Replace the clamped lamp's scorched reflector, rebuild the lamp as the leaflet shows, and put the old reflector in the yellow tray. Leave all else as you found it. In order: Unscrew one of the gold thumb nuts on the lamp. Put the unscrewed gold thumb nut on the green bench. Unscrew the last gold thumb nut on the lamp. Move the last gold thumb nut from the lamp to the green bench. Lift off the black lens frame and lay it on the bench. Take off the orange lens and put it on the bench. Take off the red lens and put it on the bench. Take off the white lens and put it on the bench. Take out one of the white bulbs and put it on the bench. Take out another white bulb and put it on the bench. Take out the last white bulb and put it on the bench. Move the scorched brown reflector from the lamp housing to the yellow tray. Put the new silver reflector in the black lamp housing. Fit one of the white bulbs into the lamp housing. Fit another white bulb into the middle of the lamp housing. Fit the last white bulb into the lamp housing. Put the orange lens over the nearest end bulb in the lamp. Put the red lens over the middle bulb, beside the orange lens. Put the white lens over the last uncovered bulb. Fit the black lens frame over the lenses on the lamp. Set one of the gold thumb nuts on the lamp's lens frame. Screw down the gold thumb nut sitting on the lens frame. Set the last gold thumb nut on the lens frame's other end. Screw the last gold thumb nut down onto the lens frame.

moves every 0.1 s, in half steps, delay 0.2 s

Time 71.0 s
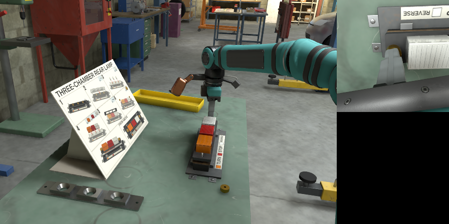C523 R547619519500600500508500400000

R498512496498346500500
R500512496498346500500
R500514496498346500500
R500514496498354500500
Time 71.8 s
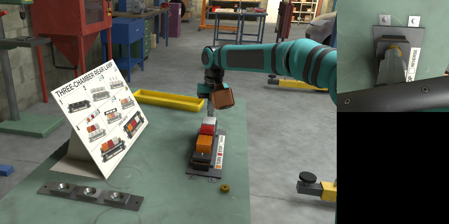C523 R547619519500600500600500506000

hold
hold
R502500496
R502490496498506500500
R502488496500546500500
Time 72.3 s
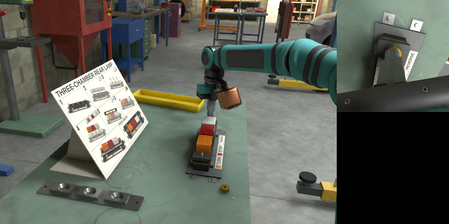C523 R547619519500600500597500524000

R502488496500590500500
R502490498500626500500
R502494498500644500500
R502496500500650500500
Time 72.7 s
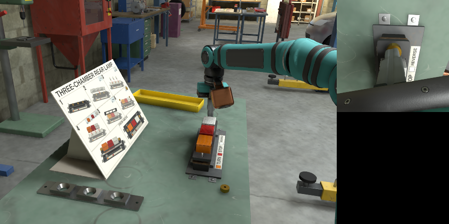C523 R547618518500600500600500496000

R502496498500652502500
R502498498502652502500
R502498498502652502500
R502498498502650500500
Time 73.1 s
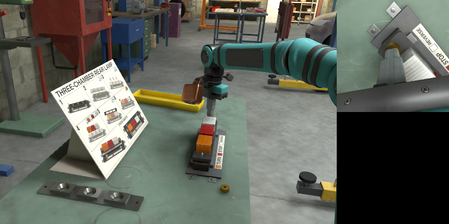C523 R547618518501600500565499424000

R502496498500650500500
R502496498500650500500
R502496498502652500500
R502498498502652500500
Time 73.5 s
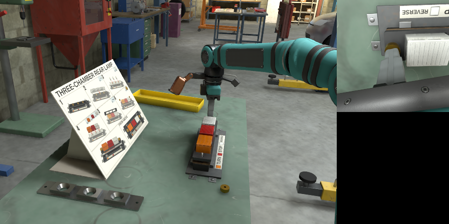C523 R547618518500600500498500400000

R502498498502652500500
R502498498502652500500
R502498498502650500500
R502496498500650500500
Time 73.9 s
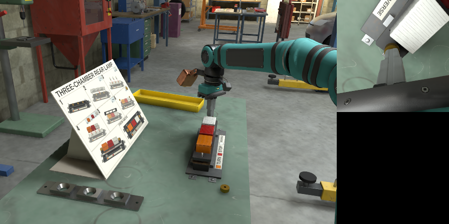C523 R547618518500600500418500443000

R502496498500650500500
R502496500500652500500
R502498500500652500500
R502498498500652498500
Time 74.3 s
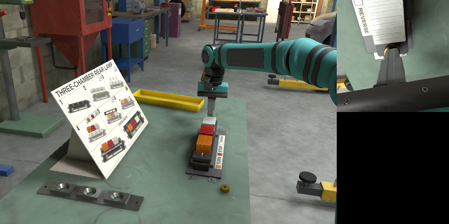C523 R547618518500600500403500523000

R502498498500652498500
R502498498500652498500
R502498498500650500500
R502498498500650500500
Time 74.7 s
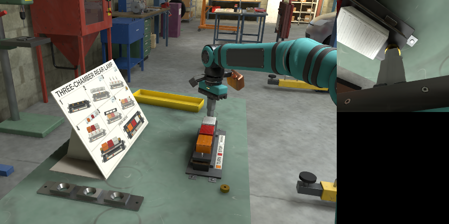C523 R547618518500600500452500588000

R502498498500644500500
R502508498500606500500
R502518498500552500500
R502518500498478500500
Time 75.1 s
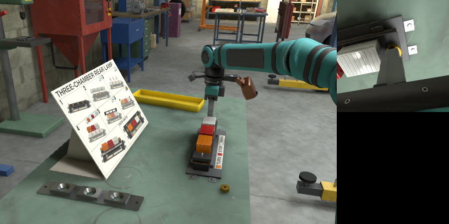C523 R547618518500600500522500598000

R502512500498416500500
R502512500498374500500
R502512500500354500500
R502512500500348500500
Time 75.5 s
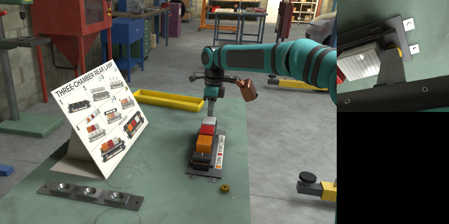C523 R547619518500600500521500598000

R502512500500346500500
R500512500500346500500
R500512500502346502500
R500512500502346502500
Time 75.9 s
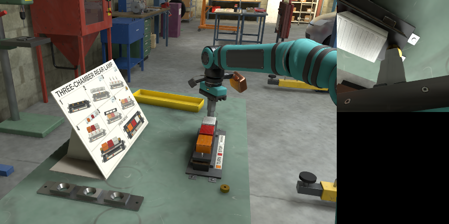C523 R547619518500600499443501582000

R500512500500346502500
R498512500500344500500
R498512500500344502500
R498512500500346502500
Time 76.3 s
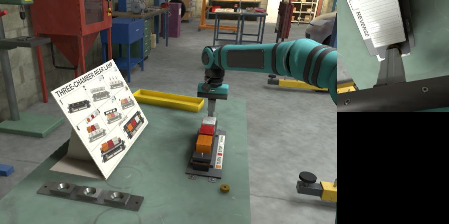C523 R547619518501600500401501513000

R498512500500346502500
R498512500500346502500
R498512498500346502500
R498512498498346502500
